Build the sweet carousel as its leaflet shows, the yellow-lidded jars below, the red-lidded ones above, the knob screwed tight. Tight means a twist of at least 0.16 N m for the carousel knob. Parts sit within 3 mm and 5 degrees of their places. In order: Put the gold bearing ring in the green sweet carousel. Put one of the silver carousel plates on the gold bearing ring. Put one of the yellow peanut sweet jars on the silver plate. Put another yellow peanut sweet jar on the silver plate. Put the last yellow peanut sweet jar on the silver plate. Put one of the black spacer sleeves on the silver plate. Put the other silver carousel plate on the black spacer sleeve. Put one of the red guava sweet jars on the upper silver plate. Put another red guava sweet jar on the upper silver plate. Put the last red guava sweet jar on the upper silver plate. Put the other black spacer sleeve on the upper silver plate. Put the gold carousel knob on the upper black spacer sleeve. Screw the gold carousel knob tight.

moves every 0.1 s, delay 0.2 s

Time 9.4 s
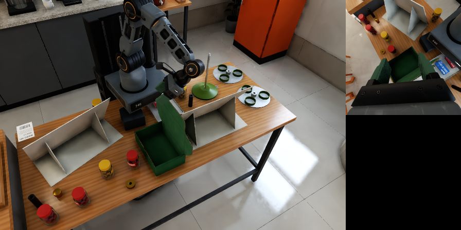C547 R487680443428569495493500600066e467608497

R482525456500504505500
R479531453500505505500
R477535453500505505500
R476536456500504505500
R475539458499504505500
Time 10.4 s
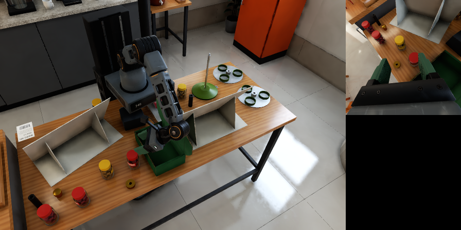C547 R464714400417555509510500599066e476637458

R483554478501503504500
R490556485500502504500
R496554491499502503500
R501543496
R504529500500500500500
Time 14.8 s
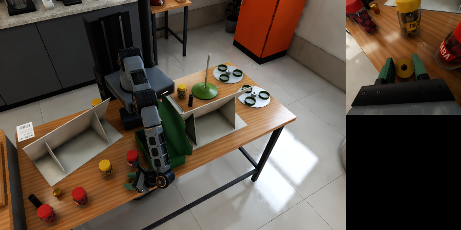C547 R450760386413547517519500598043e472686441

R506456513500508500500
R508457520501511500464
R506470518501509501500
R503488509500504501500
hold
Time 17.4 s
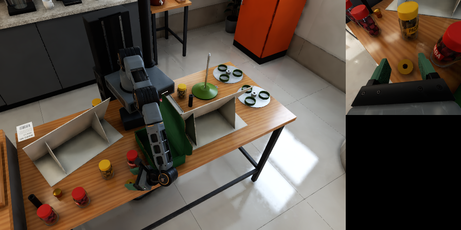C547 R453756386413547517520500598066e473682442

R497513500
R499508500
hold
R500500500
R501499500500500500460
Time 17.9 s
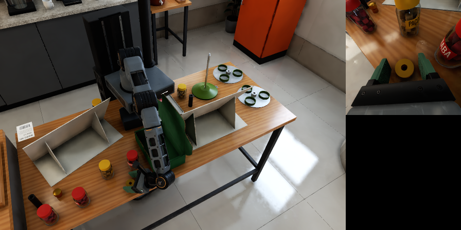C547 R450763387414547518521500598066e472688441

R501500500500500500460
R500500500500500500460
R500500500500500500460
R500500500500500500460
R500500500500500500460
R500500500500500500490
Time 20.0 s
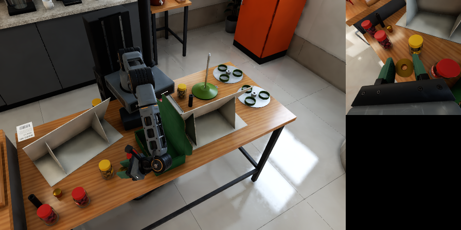C547 R446729384413547511512500599042e470659444

R504441511500492500500
R512447521500490500500
R519456531500489501500
R526466539500488501500
R532476544501487500500
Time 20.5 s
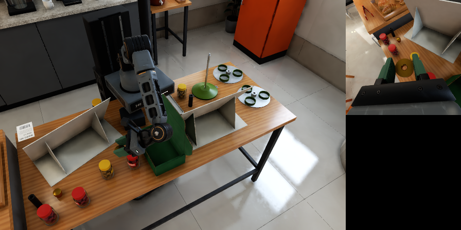C547 R448698391412548496495501600042e467632458

R534484546501488500500
R535489548500488500500
R536490548500488500500
R536490548500488500500
R536491548500488500500
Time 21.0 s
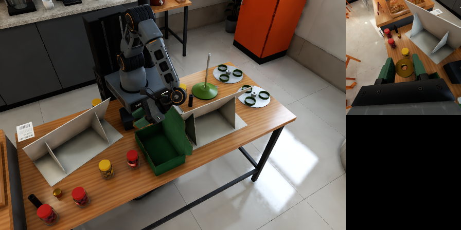C547 R466687416416547474471501596042e469614483

R536491548501488500500
R536491548501488500500
R536491548500488500500
R536491548500488500500
R537491549500488500500
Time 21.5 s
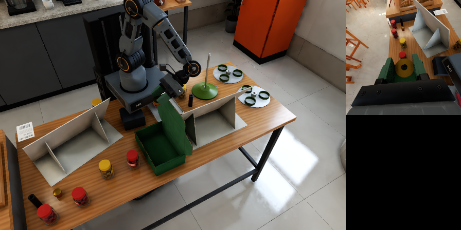C547 R486681443424547454448500586042e467607502

R537492549500488500500
R536493549500488500500
R535493549500488500500
R536493550501488500500
R536494551501488500500
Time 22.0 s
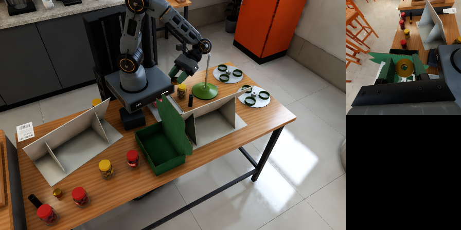C547 R505676470438547437429501571042e466606512

R535495552500487500500
R534496552500487500500
R534496552500488500500
R535497553500488500500
R535497553500487500500
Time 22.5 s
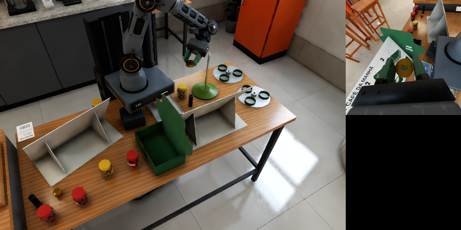C547 R524673499455547424414500551042e473608520

R534497554500487500500
R534497554500488500500
R534498554500487500500
R534500554500487500500
R532506555500487500500
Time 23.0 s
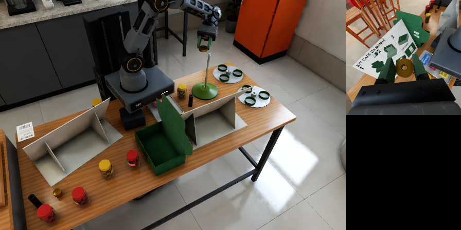C547 R542671529474547416404500530042e484615533

R528514554500487500500
R520526546500489500500
R511535536500491500500
R503533522500494499500
R498526511
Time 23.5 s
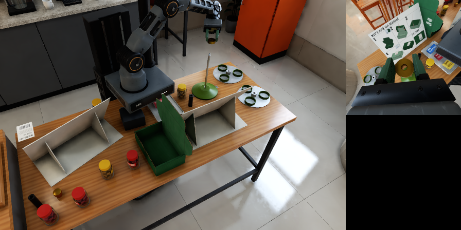C547 R556678556493547412400500507042e494628550

R497515503501499500500
hold
hold
hold
hold
hold
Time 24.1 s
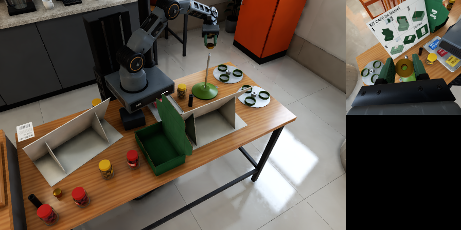C547 R555688561497547412400500503042e495633554

hold
R498500489
R496500479501500500500
R496501477
R497503481501500500500
R498506488
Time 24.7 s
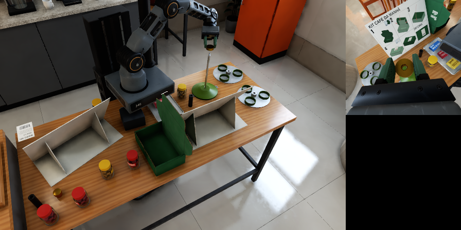C547 R555688555498548412400500503042e494630552

R499509493
R500511497
R500511500
R499511500
R499511500
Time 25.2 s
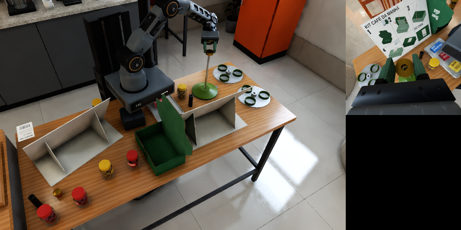C547 R554692550497548412400500503042e494628549

R500506500
R500502500
hold
hold
R500505500
R500512500
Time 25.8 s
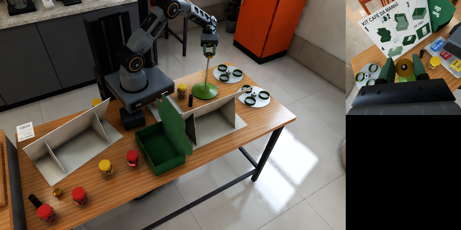C547 R554696550498548413400500503042e495630550

R500521500
R500529500
R500534500
R500537500
R500538500
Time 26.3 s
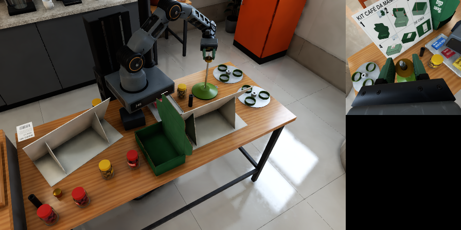C547 R554705550497548412400500503042e498634552

R500538500
R500537500
R500538500
R500538500
R500538500
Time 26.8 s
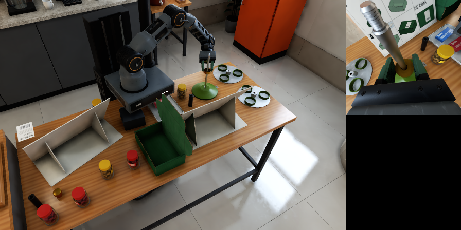C547 R554724550497548412400500503042e504646556

R500538500
R500536500
R500530500
R500522500
R500515500
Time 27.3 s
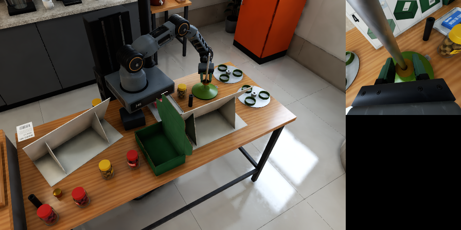C547 R554748550497548412400500503042e509661560

R500511500
R500506500
hold
R499500500501500500500
hold
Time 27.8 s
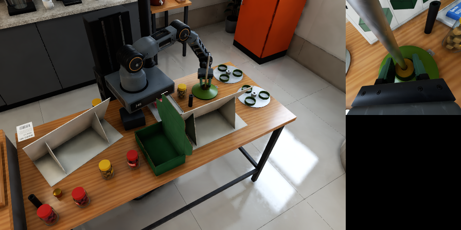C547 R554756550497548412400500503042e510668561

hold
hold
hold
hold
R500501499500500500514
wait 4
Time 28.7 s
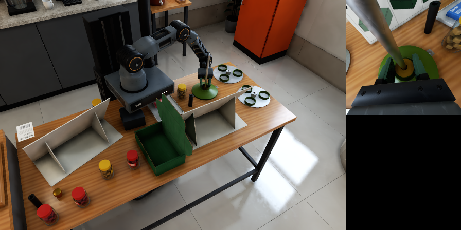C547 R554756550497548412400500503042e510667561

hold
R500496505
R501489513
R501481518499499500490
R501475519498499500500
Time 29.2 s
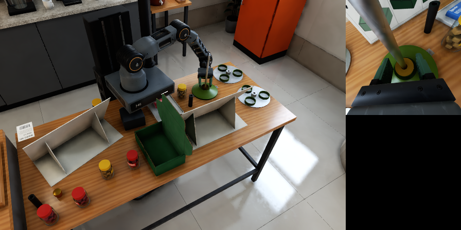C547 R554755551497548413400500503056e510667561

R501467515499497500500
R501458507500495500500
R501452501500494500500
R501452500499494500500
R501452500499494500500
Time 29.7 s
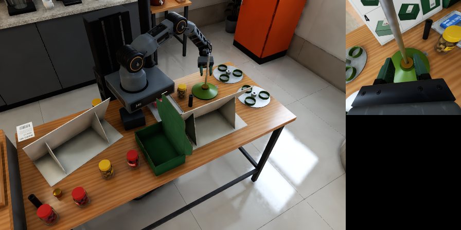C547 R555739558502547412400500498046e506658563

R501452500500493500500
R501452499500493500500
R502452499499493500500
R503452497500492500500
R505453494500491500500
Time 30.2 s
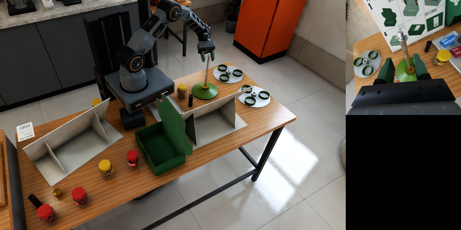C547 R555712558514547413401500485046e497638558

R507460489499489500500
R511471484499488500500
R518486479500487500500
R527501477500484500500
R536510479500482500500
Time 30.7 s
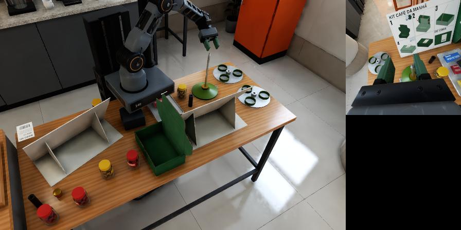C547 R560689552532547418407500464046e487623548

R543513484500482500500
R546513489500481500500
R548513492500481500500
R548512494500482500500
R549512495500482500500
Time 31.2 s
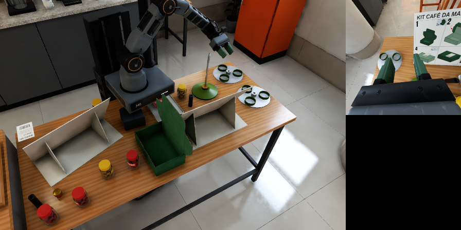C547 R582694543558547433424500435046e491622542

R549512496500481500500
R548513497501481500500
R546517497501482500500
R544522498501482500500
R541528498500483500500
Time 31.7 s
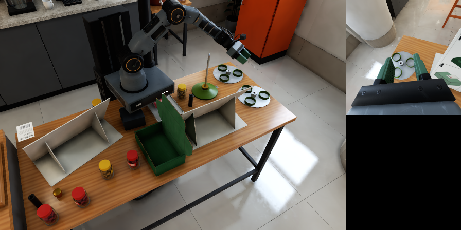C547 R607700541575547454448499415046e502630537

R535533498500484499500
R529539499501485499500
R522543500501486500500
R515547500501488500500
R510549501501491500500
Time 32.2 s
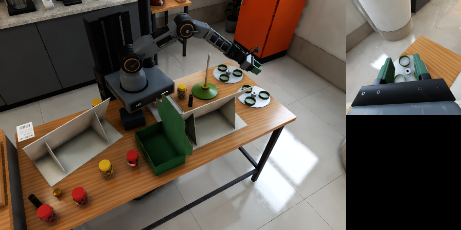C547 R628716540586547479476499403046e515646533

R506549501501492500500
R502549501500493500500
R500544501500495500500
R500533501501496499500
R499520501
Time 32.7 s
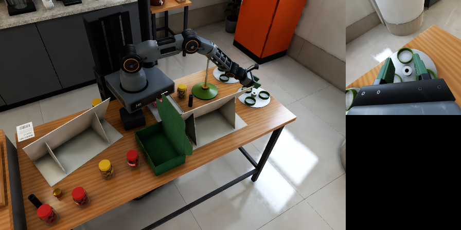C547 R633744540588547495495499400046e523665530

R499509500500499500500
hold
hold
hold
hold
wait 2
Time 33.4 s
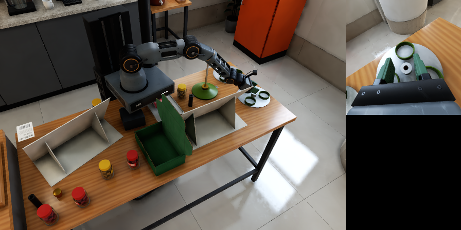C547 R633752540588547498498499400046e524673529

R503509499500501500500
R506517498
R504518499501501500500
R501514499
R500508500
hold
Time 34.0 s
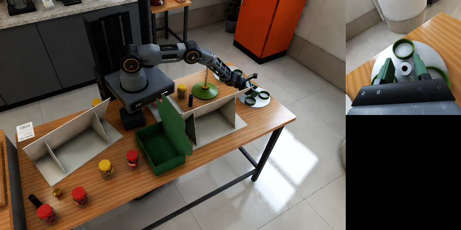C547 R634758540588547497497500400046e525680529

hold
R500500500500500500460
R500500500500500500460
R500500500500500500460
R500499500500500500460
R500499500500500500465
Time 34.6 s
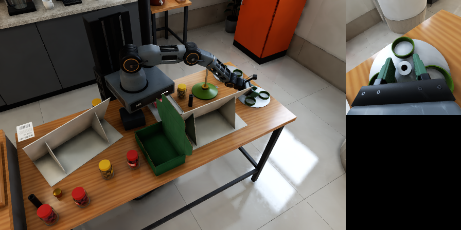C547 R634759540588547497497500400044e525683529

hold
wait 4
R499489500
R499477499500501500500
R500460499500504500500
R500450499500506500500
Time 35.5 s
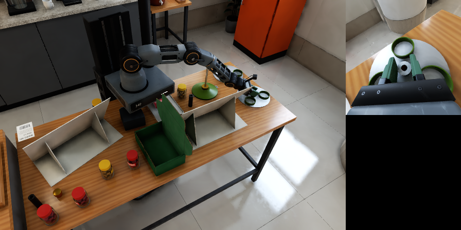C547 R634758540588547497497500400032e525681529

R500446499500508499500
R498446499500509499500
R495447500499510500500
R492448501499511500500
R486447502500514499500
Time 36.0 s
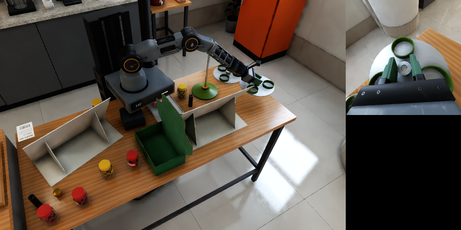C547 R634733539587547487485500401032e522661531

R480445503500518499500
R471448505500521500500
R464454507500523500500
R457460508500525499500
R451465510500527499500
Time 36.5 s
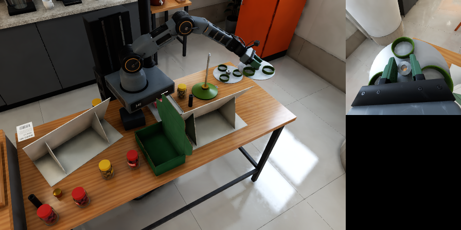C547 R624705540579547461456500410032e512642536

R448469510500528500500
R446471509500528500500
R444475507499528500500
R442478506499528500500
R439481506500528499500
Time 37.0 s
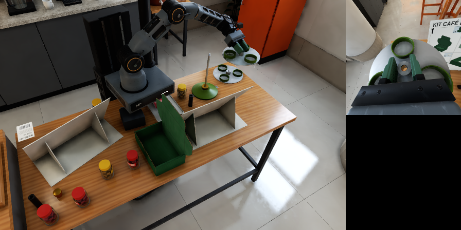C547 R597687545550547428418500443032e501632544

R439486505500527499500
R442495504499525500500
R449505504499521500500
R466512504500514500500
R481513503500507500500
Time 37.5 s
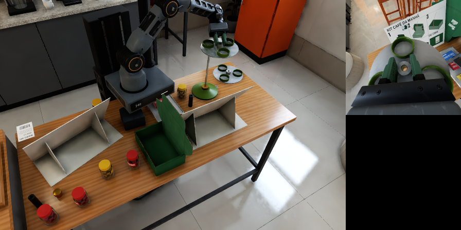C547 R564679548509547412401500490032e493626547

R492509501
hold
hold
hold
hold
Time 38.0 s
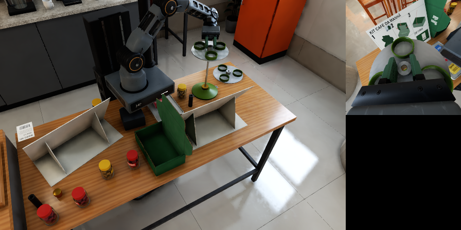C547 R554684549498547412400500503032e492626548

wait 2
R499503500
R499507500500500501500
R499508500
R499508500
R498509500
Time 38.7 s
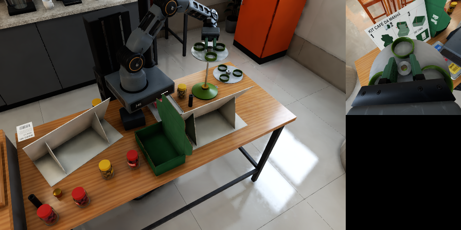C547 R554686549498547412400500503032e493626548

R499510500
R500509500
R500507500
R499505500
hold
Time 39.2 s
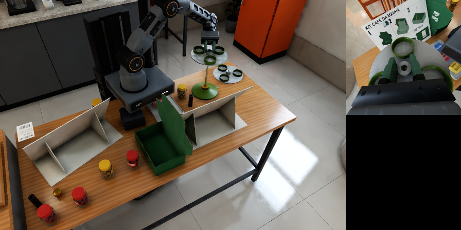C547 R554691549498547412400500503032e494628549

hold
hold
R499505500
R500512500
R500523500
R500531500
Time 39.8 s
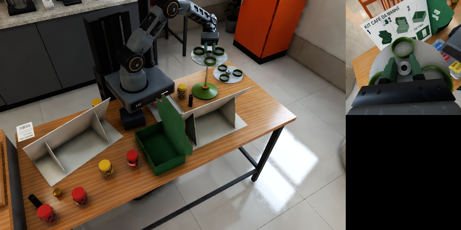C547 R554694549498547412400500503032e495629550

R500537500
R500540500
R500540500
R500540500
R500540500
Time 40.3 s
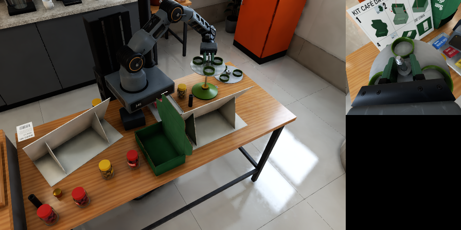C547 R554712549497547412400500503032e500638554

R500540500
R500540501501500500500
R500539501
R500534500
R500526500
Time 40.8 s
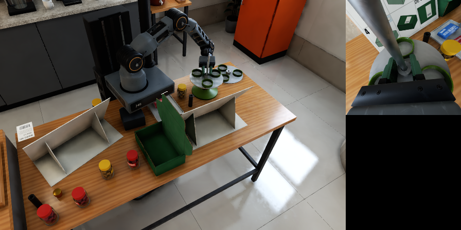C547 R554735549497547412400499503032e507652558

R500517501
R500511501
R500506500
hold
hold
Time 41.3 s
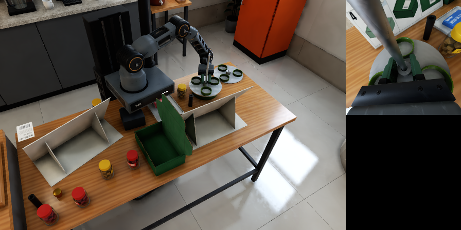C547 R554749549497547412400500503032e509662560

R500500500500500500513
hold
hold
hold
hold
hold
